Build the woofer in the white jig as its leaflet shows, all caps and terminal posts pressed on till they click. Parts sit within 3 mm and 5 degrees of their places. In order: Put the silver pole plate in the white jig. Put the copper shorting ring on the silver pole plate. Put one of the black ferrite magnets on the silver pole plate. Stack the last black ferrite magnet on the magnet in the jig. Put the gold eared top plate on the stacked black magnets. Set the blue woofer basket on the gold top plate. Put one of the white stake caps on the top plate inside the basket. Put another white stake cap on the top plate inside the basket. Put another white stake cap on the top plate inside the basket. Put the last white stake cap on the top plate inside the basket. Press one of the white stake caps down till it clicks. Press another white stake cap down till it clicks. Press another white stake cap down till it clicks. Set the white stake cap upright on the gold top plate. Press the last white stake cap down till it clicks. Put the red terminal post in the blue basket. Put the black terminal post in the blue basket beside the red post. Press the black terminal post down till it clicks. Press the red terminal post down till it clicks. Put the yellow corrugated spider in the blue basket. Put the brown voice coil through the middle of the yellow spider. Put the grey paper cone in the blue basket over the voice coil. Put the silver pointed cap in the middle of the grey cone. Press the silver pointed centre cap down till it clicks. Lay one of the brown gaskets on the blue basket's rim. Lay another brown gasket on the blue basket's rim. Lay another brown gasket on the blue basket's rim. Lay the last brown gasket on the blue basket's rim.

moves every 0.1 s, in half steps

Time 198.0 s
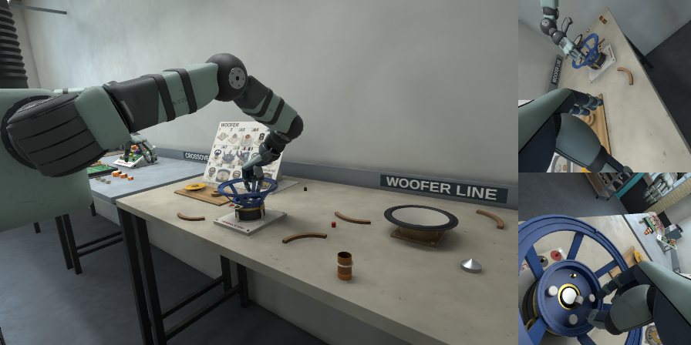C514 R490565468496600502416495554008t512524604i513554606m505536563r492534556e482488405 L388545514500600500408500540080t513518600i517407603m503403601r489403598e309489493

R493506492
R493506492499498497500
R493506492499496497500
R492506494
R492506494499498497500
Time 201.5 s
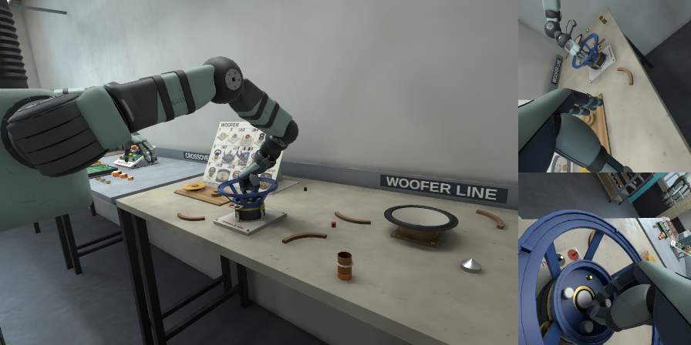C514 R487571466500600500412500547000t512529604i513547605m505537557r492534551e480489408 L388545514500600500408500540080t513518600i517407603m503403601r489403598e309489493

R499482497m500500497r500500498
R497480496
R500482496
R500490496m500501498r500501498
hold
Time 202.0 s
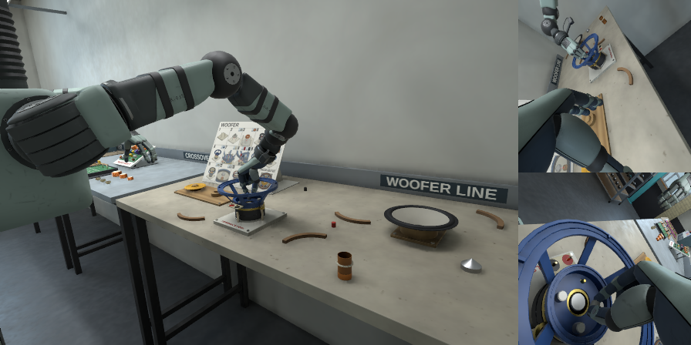C514 R487567466500600500412500547000t512529604i513547605m505537554r492534548e480486407 L388545514500600500408500540080t513518600i517407603m503403601r489403598e309489493

hold
R499480497
R499460497t502511496r500501499
R499438497
R500428491
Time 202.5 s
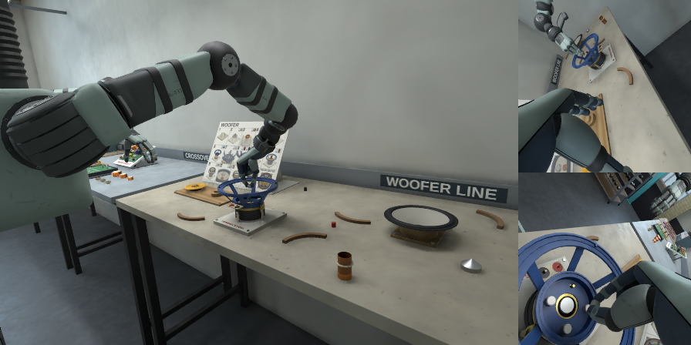C514 R487558466500600500412500547000t512530604i513547605m505538553r492536547e479482406 L388545514500600500408500540080t513518600i517407603m503403601r489403598e309489493

R508422475500508500500
R518430453500516500500
R532458424500526500500
R540492404500534500500
R543518396500536500500
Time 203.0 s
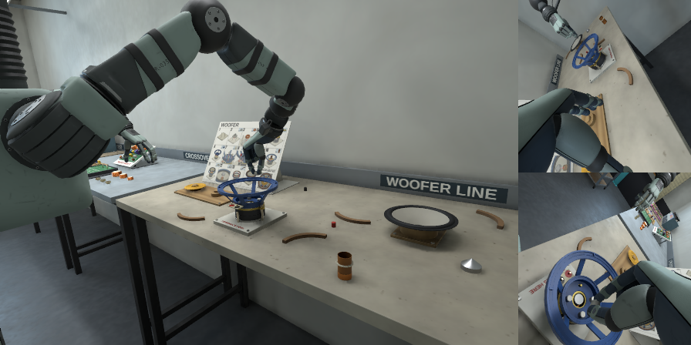C514 R494548449500600500424500565000t513530604i513547605m505538553r492536547e477466395 L388545513500600500408500540080t513518600i517407603m503403601r489403598e309489493

R545532397500536500500
R543542401500536500500
R542548403500534500500
R541554406500532500500
R537558409500532500500
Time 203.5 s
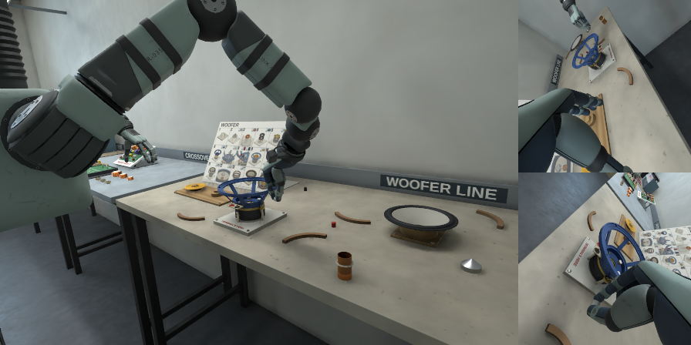C514 R506560425500600500448500585000t513530604i513547605m505538553r492536547e481463384 L388545514500600500408500540080t513518600i517407603m503403601r489403598e309489493

R534564414500530500500
R532570424500526500500
R524572445500520500500
R515570465500512500500
R506560483500506500500
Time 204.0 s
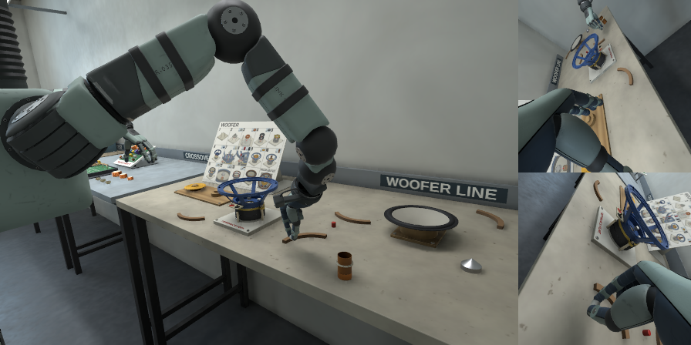C514 R512578410500600500464500593000t513530604i513547605m505538553r492536547e490473378 L388545513500600500408500540080t513518600i517407603m503403601r489403598e309489493

R501546494
R498524499
hold
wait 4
R498500499
hold
